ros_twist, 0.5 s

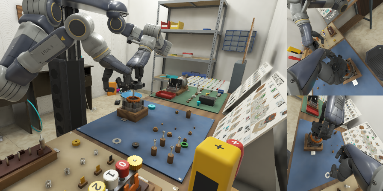R 408 -161 153, 0 0 -100, 58 81 0, 12, tips 17 27 106, 17 66 108, 6 43 74, -10 40 66, -21 39 59. L 369 -11 157, 0 7 -100, -1 100 7, 71, tips 16 -4 125, 24 -89 125, 6 -90 125, -10 -43 56, -22 -41 51. Base. Camera 764 -585 332, -49 82 -32, 85 53 6

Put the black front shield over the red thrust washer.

right_twist: {linear: {x: 0.000, y: 0.000, z: 0.000}, angular: {x: 0.00, y: 0.00, z: 0.00}}
right_gripper: {position: 0.012}
right_thumb: {thumb_x: 0.000, thumb_y: 0.000, thumb_z: 0.000}
right_index: {index_x: 0.000, index_y: 0.000, index_z: 0.000}
right_middle: {middle_x: 0.000, middle_y: 0.000, middle_z: 0.000}
right_ring: {ring_x: 0.000, ring_y: 0.000, ring_z: 0.000}
right_little: {little_x: 0.000, little_y: 0.000, little_z: 0.000}
left_twist: {linear: {x: 0.000, y: 0.000, z: -0.051}, angular: {x: 0.00, y: 0.00, z: 0.00}}
left_gripper: {position: 0.056}
left_thumb: {thumb_x: 0.000, thumb_y: 0.000, thumb_z: 0.000}
left_index: {index_x: 0.000, index_y: 0.000, index_z: 0.000}
left_middle: {middle_x: 0.000, middle_y: 0.000, middle_z: 0.000}
left_ring: {ring_x: 0.000, ring_y: 0.000, ring_z: 0.000}
left_little: {little_x: 0.000, little_y: 0.000, little_z: 0.000}
cmd_vel: {linear: {x: 0.000, y: 0.000}, angular: {z: 0.000}}
